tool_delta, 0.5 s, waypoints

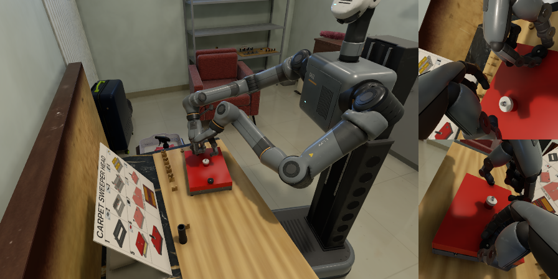R -51 670 931, 20 98 -2, -9 0 -100, 17, tips 17 28 123, 25 61 124, 6 62 124, -14 43 56. L -39 632 811, 2 95 -31, 99 -6 -13, 30, tips 17 -15 109, 27 -79 111, 6 -44 74, -13 -40 66. Base. Camera 748, -2 56 83, 100 3 0

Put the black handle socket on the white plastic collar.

R500500500500500500485t501509498i500496499m500493497r500500500 L499500497500500500511t500509509i501487510m500494521r500500500 B500500500
